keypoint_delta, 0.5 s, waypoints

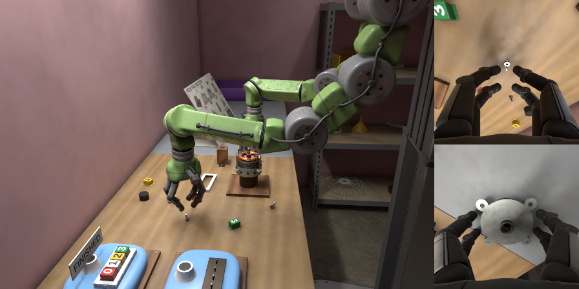R 142 543 1325, 0 100 0, 85 0 53, 102, tips 18 -59 147, 18 59 147, -18 59 146, -18 -59 147. L -110 503 819, -4 99 9, -90 0 -43, 20, tips 19 18 147, 18 -18 146, -18 -17 146, -18 18 146. Base. Camera 563, -1 37 93, 100 4 0

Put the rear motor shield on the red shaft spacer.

R501501500524500516475499485t500514500i500483500m500481500r500517500 L500500500496500499504500502t500500500i500500500m500500500r500500500 B500500500
